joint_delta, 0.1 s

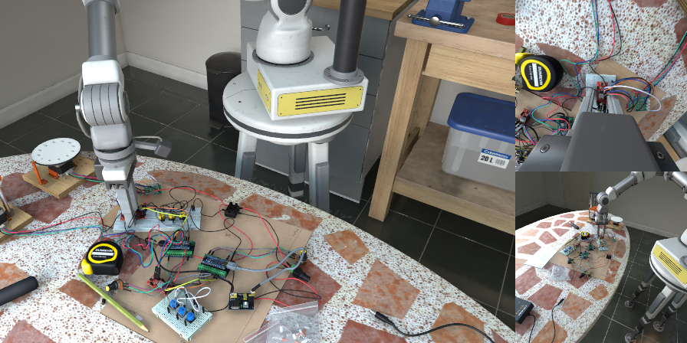R joints 0 68 58 99 -69 57 98, 404 314 24, -1 -1 -100, -20 -98 1, 24. Torso joints 264. Camera 313 984 625, -18 -77 -62, -97 22 1

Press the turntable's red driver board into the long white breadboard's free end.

R483520498468512539485501
